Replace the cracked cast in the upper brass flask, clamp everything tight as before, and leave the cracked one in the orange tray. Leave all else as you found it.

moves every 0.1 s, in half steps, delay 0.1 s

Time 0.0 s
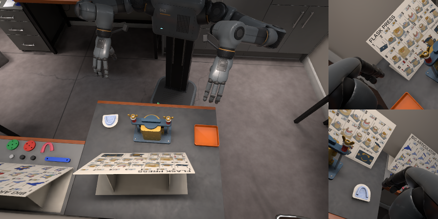C559 R434663407499600500472500404096t517487622i529606624m506607625r482607621e393649497 L548654367500600500528500596096t517513622i529394624m506393625r482393621e626643435

hold
R500496500 L500496500
R500488500e500488500 L500488500e500488500
R500476500e500474500 L500474500e500474500
R501464501e500466500 L500462500e500466500
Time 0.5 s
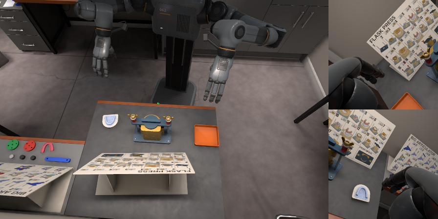C559 R434661407499600500472500404096t517487622i529606624m506607625r482607621e393648497 L548652367500600500528500596096t517513622i529394624m506393625r482393621e626642435

R501454501e500462497 L500454503e497462497
R500452500e500458497 L501454501e499460499
R500462500e500462500 L500462500e500464500
R500468500e500468500 L500468500e500466500
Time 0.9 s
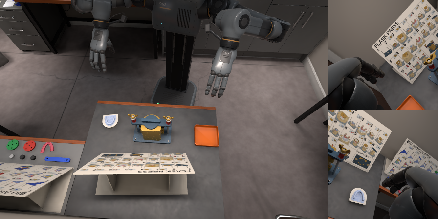C559 R434651407499600500472500404096t517487622i529606624m506607625r482607621e393638497 L548642367500600500528500596096t517513622i529394624m506393625r482393621e626632434

R500468500e500468500 L500468500e500466500
R500466500e500466500 L500466500e500466500
R500464500e500464500 L500464500e500466500
R500466500e500466500 L500468500e500468500
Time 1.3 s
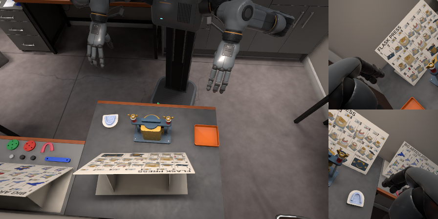C559 R434643407499600500472500404096t517487622i529606624m506607625r482607621e393631497 L548634367500600500528500596096t517513622i529394624m506393625r482393621e625625434

R500468500e500470500 L500468500e500468500
R500466500e500468500 L500466500e500466500
R500462500e500462500 L500462500e500464500
R499464501e500464500 L501464501e500464500
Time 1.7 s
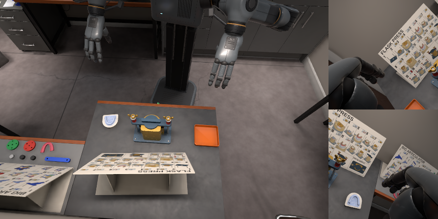C559 R434637407499600500472500404096t517487622i529606624m506607625r482607621e393625496 L548628367500600500528500596096t517513622i529394624m506393625r482393621e625619434

R499468501e500468500 L501466501e503468500
R501468501e500464503 L500466500e501464501
R501460501e500458500 L500460500e503456500
R500454500e500454500 L500456500e500454500
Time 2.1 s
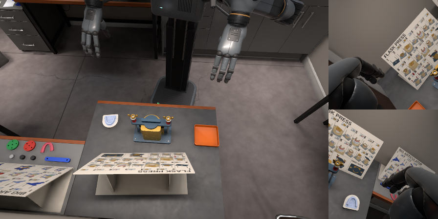C559 R434629407499600500472500404096t517487622i529606624m506607625r482607621e393617497 L548620367500600500528500596096t517513622i529394624m506393625r482393621e626612434

R500458500e499456501 L499460501e500456500
R500470500e500466503 L499472501e501466501
R500484500e500478503 L500482500e503476503
hold
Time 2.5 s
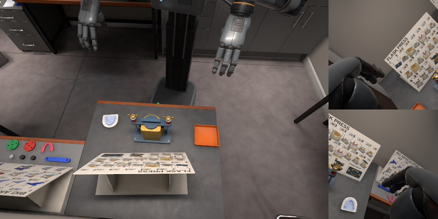C559 R434621407499600500472500404096t517487622i529606623m506607625r482607621e393609497 L548612368500600500528500596096t517513622i529394623m506393625r482393621e626603434

hold
R500498500
hold
hold
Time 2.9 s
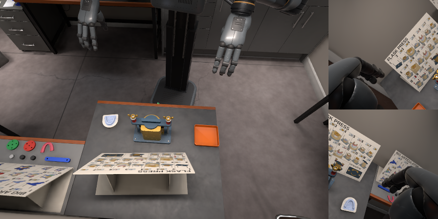C559 R434621407499600500472500404096t517487622i529606623m506607625r482607621e393607497 L548612367500600500528500596096t517513622i529394623m506393625r482393621e626601435

B502500503
B512500514
B526501532
R502504487 L502504490 B539502550
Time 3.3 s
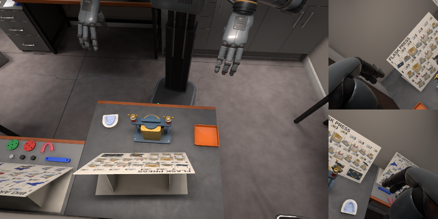C559 R436620403499600499474499403096t517487622i529606624m506607625r482607621e393607494 L551611367500600500525500597096t517513622i529394623m506393625r482393621e626601434

L504510482 B548503560
B551503561
R506500494 B548503557
B540502547
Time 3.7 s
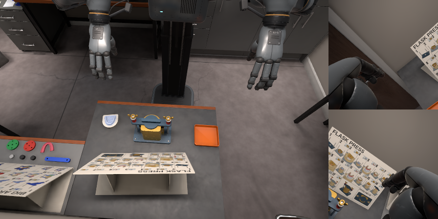C559 R454622366499600500492500400096t517487622i529606623m506607625r482607621e395607453 L574613351500600501508499600096t517513622i529394623m506393625r482393621e635601434

B527501532
R496494516 B512500513
R491496514 L493492513
hold
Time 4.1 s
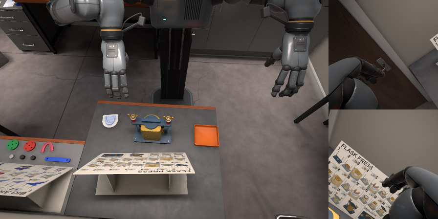C559 R465621353499600500500500400096t517487622i529606623m506607625r482607621e399607428 L585612347500600501499499600096t517513622i529394623m506393625r482393621e641601434

L496496504
hold
hold
hold
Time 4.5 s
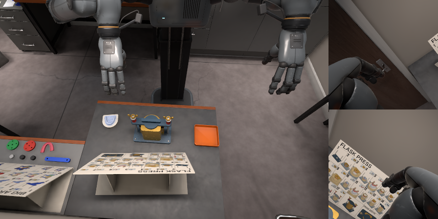C559 R464621353499600500500500400096t517487622i529606623m506607625r482607621e399607429 L584612347500600500500500600096t517513622i529394623m506393625r482393621e640601434

hold
hold
hold
hold
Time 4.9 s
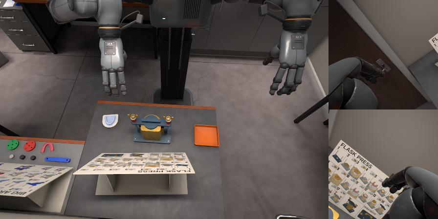C559 R464621354499600500500500400096t517487622i529606623m506607625r482607621e399607429 L585612348500600500500500600096t517513622i529394623m506393625r482393621e640601434

Lm500505500r500501500
Lm500529496r502518501
Lm500553478r504547491
Li500501500m500554461r505563462
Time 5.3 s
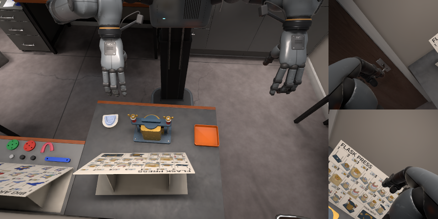C559 R464621353499600500500500400096t517487622i529606623m506607625r482607621e399607429 L585612347500600500500500600094t517513622i529394623m506411623r483403622e640601434

Lm500534456r503547446
Lm500513470
hold
Lr500500494
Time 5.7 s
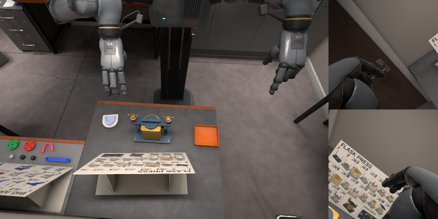C559 R464621354499600500500500400096t517487622i529606623m506607625r482607621e399607428 L585612348500600500499500600071t517513622i529395624m506456577r487460570e640601434

hold
Rm500495500r500499500
Rm500471496r502482501
Rm500446478r504452490
Ri500499500m500446461r505437462
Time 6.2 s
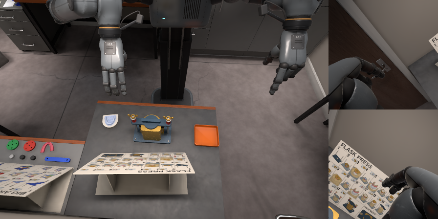C559 R464621354499600500500500400096t517487622i529606623m506599624r482603622e399607429 L585612348500600500500500600071t517513622i529395624m506456575r487460567e640601434

Rm500466456r503454450
Rm500488470
Rr500497479
Rr500500492
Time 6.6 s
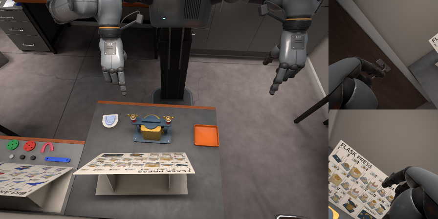C559 R464621353499600500500500400071t517487622i529605624m506545579r487541576e399607429 L585612348500600500500500600071t517513622i529395624m506456575r487460567e640601434

Rr500500495
R501502501
R504504504503500497500
R511508509506500492500
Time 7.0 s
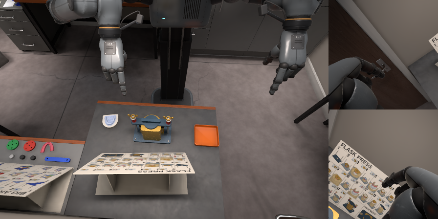C559 R464621354499600500500500400071t517487622i529605624m506544575r487541567e399607429 L585612348500600500500500600071t517513622i529395624m506456575r487460567e640601434

R518514513510500487500e499504501
R525518520513500485500e499496504
R529520524517500480500e497498506
R535520530520502475500e497504506
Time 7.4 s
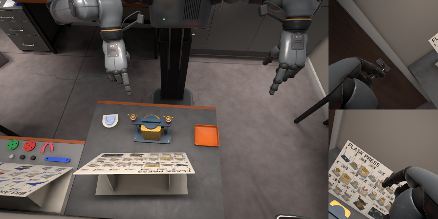C559 R468624357507599507500507400071t517487622i529605624m506544575r487541567e399608429 L585612348500600500500500600071t517513622i529395624m506456575r487460567e640601434

R539524537524504471500e499510507
R543520542529506469500e496510507
R546518547533508465500e497508508
R548512549539510462500e496510510
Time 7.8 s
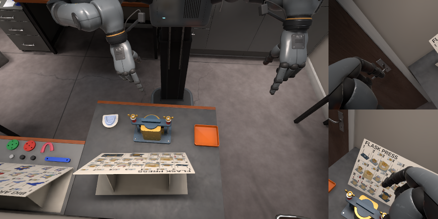C559 R477629365528593524501524403071t517487622i529605624m506544575r487541567e398609430 L585612347500600500499500600071t517513622i529395624m506456575r487460567e640601434

R552504550546512458500e496506510
R550500552550516457500e497510508
R548490549556520454500e497508511
R543482542561524454500e494514517
